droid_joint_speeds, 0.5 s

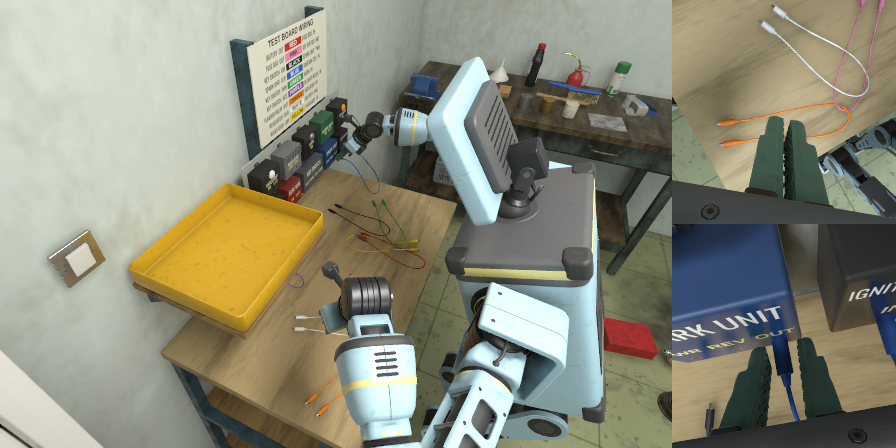R joints 114 51 -91 66 79 -51 17, 726 -440 169, 63 1 -78, 3 -100 0, 22. L joints 118 87 -65 140 -74 83 -164, 352 299 276, 34 -28 -90, -64 -77 0, 4. Torso joints 427. Base. Camera 143 738 981, 34 -67 -66, -89 -46 1

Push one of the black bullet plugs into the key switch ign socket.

[0.07, 0.27, -0.03, 0.78, -0.34, -0.19, 0.61, 0.72, 0.00, 0.00, 0.00, 0.00, 0.00, 0.00, 0.00, 0.94, 0.001, 0.000, 0.000, 0.000]
